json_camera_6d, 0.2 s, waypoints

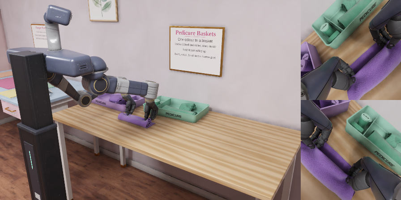R -25 126 1835, -26 97 1, 43 11 90, 2, tips 17 38 124, 21 55 126, 4 55 125, -13 51 122, -28 53 109. L -153 97 1930, -21 98 -3, -70 -17 -70, 0, tips 16 -40 124, 21 -55 126, 4 -54 125, -13 -50 122, -28 -52 110. Base. Camera 751, -2 -95 -32
{"right": {"position": [-0.025, 0.126, 1.835], "rotation": [-0.865, -0.239, 0.442, 0.429, 0.106, 0.897], "gripper": 0.002, "thumb": [0.017, 0.038, 0.124], "index": [0.021, 0.055, 0.126], "middle": [0.004, 0.055, 0.125], "ring": [-0.013, 0.051, 0.122], "little": [-0.028, 0.053, 0.109]}, "left": {"position": [-0.153, 0.097, 1.930], "rotation": [0.687, 0.121, -0.716, -0.697, -0.170, -0.697], "gripper": 0.000, "thumb": [0.016, -0.040, 0.124], "index": [0.021, -0.055, 0.126], "middle": [0.004, -0.054, 0.125], "ring": [-0.013, -0.050, 0.122], "little": [-0.028, -0.052, 0.110]}, "base": [0.000, 0.000, 0.000]}

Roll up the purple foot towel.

{"right": {"position": [-0.023, 0.126, 1.835], "rotation": [-0.865, -0.238, 0.442, 0.429, 0.106, 0.897], "gripper": 0.025, "thumb": [0.015, 0.025, 0.124], "index": [0.021, 0.069, 0.126], "middle": [0.004, 0.069, 0.126], "ring": [-0.013, 0.067, 0.122], "little": [-0.028, 0.069, 0.109]}, "left": {"position": [-0.153, 0.096, 1.931], "rotation": [0.685, 0.126, -0.718, -0.697, -0.171, -0.696], "gripper": 0.025, "thumb": [0.015, -0.024, 0.125], "index": [0.021, -0.070, 0.126], "middle": [0.004, -0.069, 0.125], "ring": [-0.014, -0.070, 0.123], "little": [-0.027, -0.071, 0.110]}, "base": [0.000, 0.000, 0.000]}
